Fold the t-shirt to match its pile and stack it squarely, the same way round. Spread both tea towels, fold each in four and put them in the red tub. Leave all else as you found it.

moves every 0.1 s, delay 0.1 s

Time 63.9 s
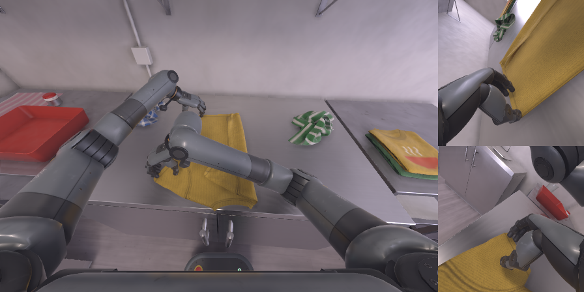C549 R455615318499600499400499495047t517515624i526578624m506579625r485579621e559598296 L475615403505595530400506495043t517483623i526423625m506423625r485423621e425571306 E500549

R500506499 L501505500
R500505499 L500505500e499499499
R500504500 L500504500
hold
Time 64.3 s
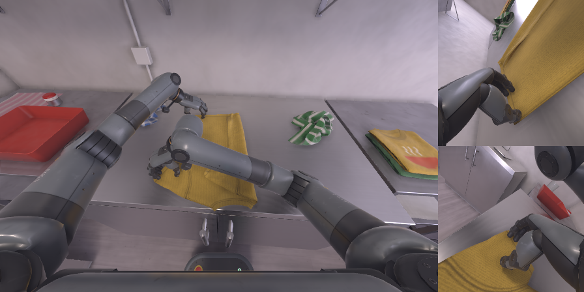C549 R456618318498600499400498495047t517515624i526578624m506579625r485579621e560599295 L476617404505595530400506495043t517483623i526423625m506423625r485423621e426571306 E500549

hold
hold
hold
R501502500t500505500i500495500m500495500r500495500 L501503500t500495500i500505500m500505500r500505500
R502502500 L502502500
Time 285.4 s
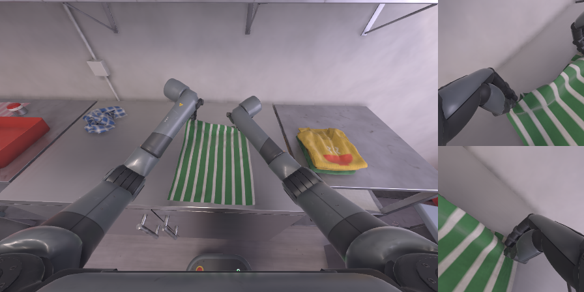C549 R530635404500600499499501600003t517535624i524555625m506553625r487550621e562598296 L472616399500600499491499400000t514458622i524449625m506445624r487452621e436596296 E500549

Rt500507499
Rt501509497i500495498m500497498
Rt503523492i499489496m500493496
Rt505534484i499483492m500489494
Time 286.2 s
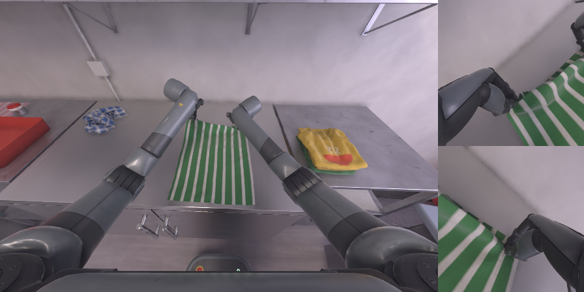C549 R530635404500600498499502600000t516539624i523546623m506551625r487548621e562598296 L472616399500600499491499400000t514458622i524449625m506445624r487452621e436596296 E500549

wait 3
R501501500
R501498499
R501495499
R500492499
R500490498
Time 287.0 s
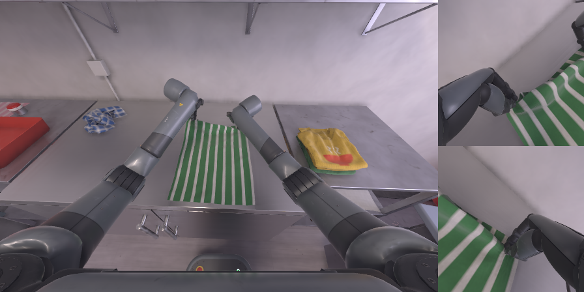C549 R530635403500600498499502600000t516539624i523547623m506551625r487548621e562598296 L472616399500600498491498400000t514458622i524449625m506445624r487452621e436596296 E500549

R500489497
R501489496e506499500
R501488496
R501492497
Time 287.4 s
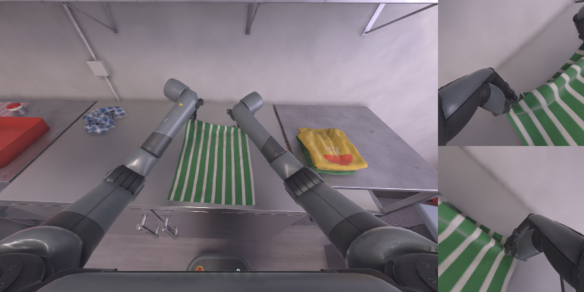C549 R531630402500600498499502600000t516539624i523547623m506551625r487548621e564597296 L472616399500600498491498400000t514458622i524449625m506445624r487452621e436596296 E500549

hold
L500500500
hold
hold
R499495497 L500499499500499500500
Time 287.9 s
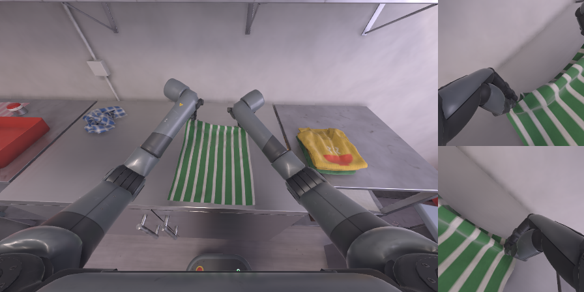C549 R531628401500600498499502600000t516539624i523547623m506551625r487548621e565597296 L472616399500600498491498400000t514458622i524449625m506445624r487452621e437596296 E500549

R499489495501501500500
R500486493501503500500 L499498497500499500500
R500484491500503500500 L499497496501498500500
R500482489500503500500 L499496494
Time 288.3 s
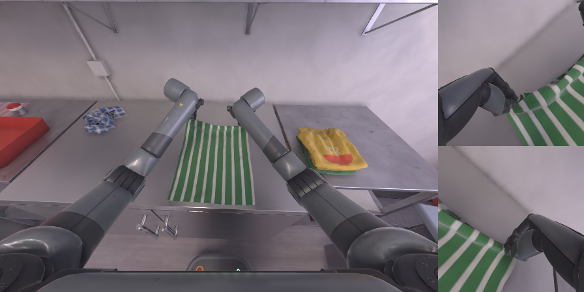C549 R531624400500600499501501600000t516539624i523547623m506551625r487548621e565598295 L471616399500600498492498400000t514458622i524449625m506445624r487452621e436596296 E500549

R500480487501503500500 L499495492501499500500
R499479485 L498492489501499500500
R499478484500501499500 L498489487
R499478482 L498484484
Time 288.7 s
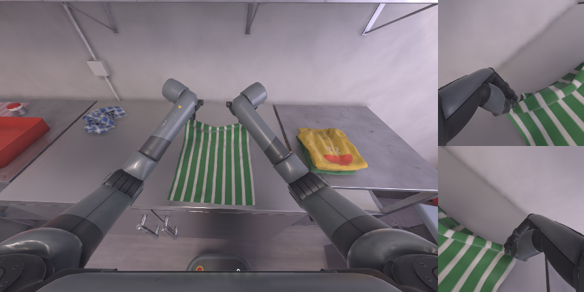C549 R530616394499600500504500600000t516539624i523547623m506551625r487548621e567600294 L471614395500600500494500400000t514458622i524449625m506445624r487452621e435598294 E500549

R499479480500501500500 L497481480
R498481479 L497481478
R498483478 L497484478
R498486478 L497487479
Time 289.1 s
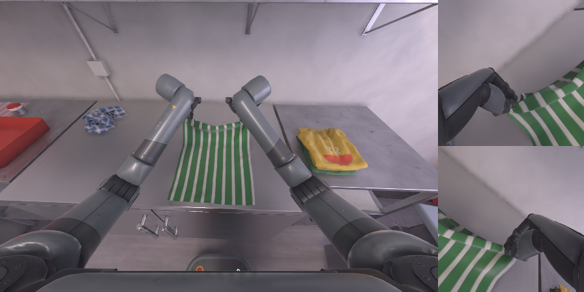C549 R530607386500600501506499600000t516539624i523547623m506551625r487548621e568602292 L470606387500600501494501400000t514458622i524449625m506445624r487452621e432601291 E500549

R498489479 L498489479e492504494
R498491481 L498492481
R499493484 L498494484
R499496491 L499496491
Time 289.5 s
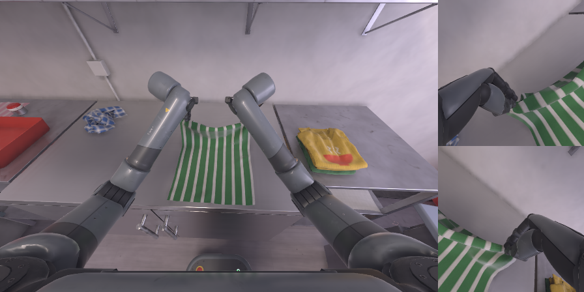C549 R529601376500600501506499600000t516539624i523547623m506551625r487548621e568604289 L468601378500600501494501400000t514458622i524449625m506445624r487452621e429603288 E500549

hold
hold
hold
hold
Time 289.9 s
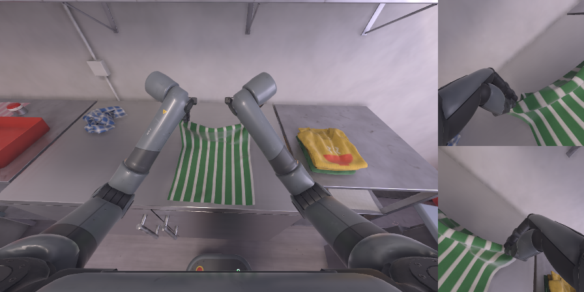C549 R529600374500600500506500600000t516539624i523547623m506551625r487548621e568605289 L468600376500600500494500400000t514458622i524449625m506445624r487452621e429603287 E500549

hold
hold
hold
hold
B498500500
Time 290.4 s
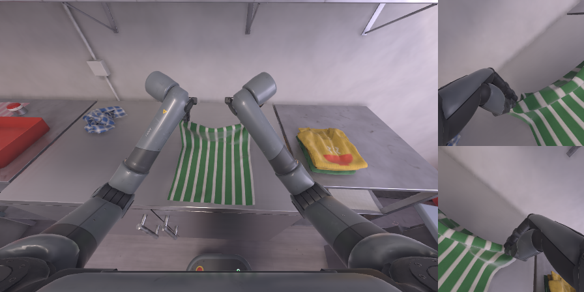C549 R529600374500600500506500600000t516539624i523547623m506551625r487548621e568605289 L468600376500600500494500400000t514458622i524449625m506445624r487452621e429603287 E500549

B488500500
B472500500
B459500500
B452500500
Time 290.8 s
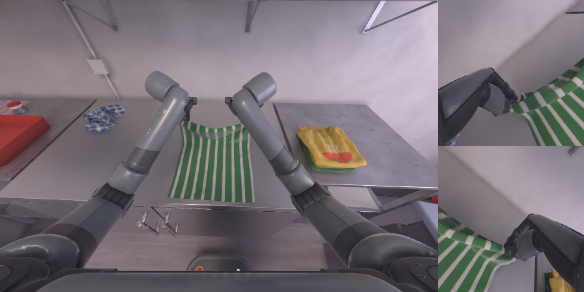C549 R529602373500600499506501600000t516539624i523547623m506551625r487548621e568605286 L468601375500600499494499400000t514458622i524449625m506445624r487452621e429603284 E500549

B453500500
B461500500
B476500500
hold
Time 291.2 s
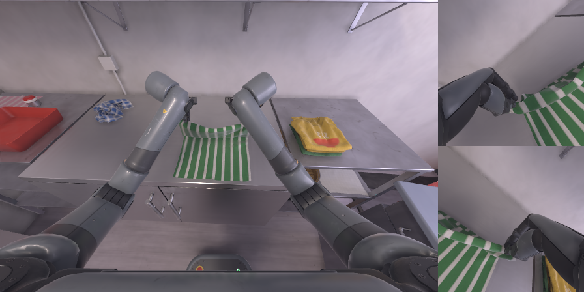C548 R529599375500600501506499600000t516539624i523547623m506551625r487548621e568605291 L468599377500600501494501400000t514458622i524449625m506445624r487452621e429604290 E500549

hold
hold
hold
hold
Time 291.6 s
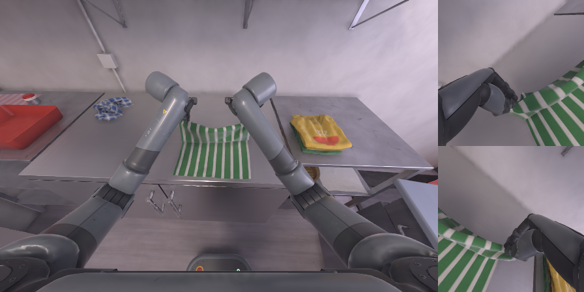C549 R529601374500600500506500600000t516539624i523547623m506551625r487548621e568605288 L468601376500600500494500400000t514458622i524449625m506445624r487452621e429603286 E500549

hold
hold
hold
hold
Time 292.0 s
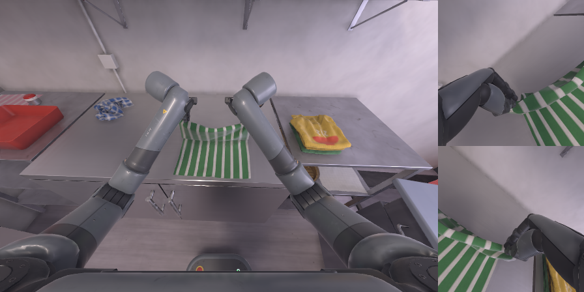C549 R529600374500600500506500600000t516539624i523547623m506551625r487548621e568605289 L468600376500600500494500400000t514458622i524449625m506445624r487452621e429603287 E500549

hold
hold
hold
hold
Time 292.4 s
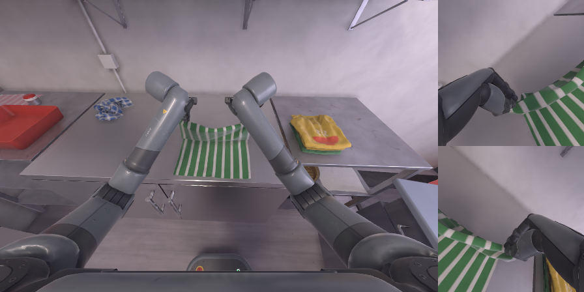C549 R529600374500600500506500600000t516539624i523547623m506551625r487548621e568605289 L468600376500600500494500400000t514458622i524449625m506445624r487452621e429603287 E500549

R499503495 L499503495
R499505489 L498505488
R498507484 L497508484
R498509482 L497509482
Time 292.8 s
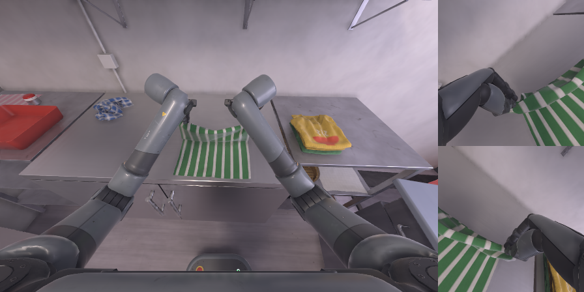C549 R529602372500600500506500600000t516539624i523547623m506551625r487548621e569606287 L468602373500600500494500400000t514458622i524449625m506445624r487452621e428605285 E500549

R498512481 L497512480
R498514480 L496515479
R498516479 L496517479
R498518477 L496518477
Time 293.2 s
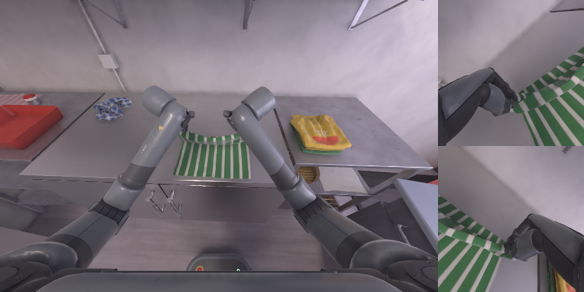C549 R528607364500600500506500600000t516539624i523547623m506551625r487548621e570611280 L466607365500600500494500400000t514458622i524449625m506445624r487452621e425610277 E500549

R497521476 L497521475
R497523476 L497523475
R498524477 L497524477
R498525479 L497525478
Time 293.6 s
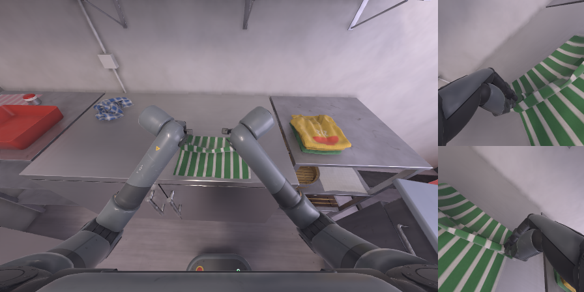C549 R527616354500600500506500600000t516539624i523547623m506551625r487548621e572617270 L465616355500600501494501400000t514458622i524449625m506445624r487452621e422616266 E500549

R498523482 L498523481
R499520484499499500500 L499520484
R499517487 L499517487
R499516490 L499516489
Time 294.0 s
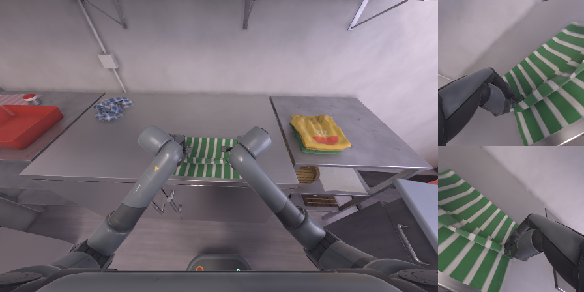C549 R526626346500600500505500600000t516539624i523547623m506551625r487548621e575621260 L464626347500600501495501400000t514458622i524449625m506445624r487452621e420619254 E500549

R500513493 L499513492
R500510495 L500510494
R500506497 L500506497
hold
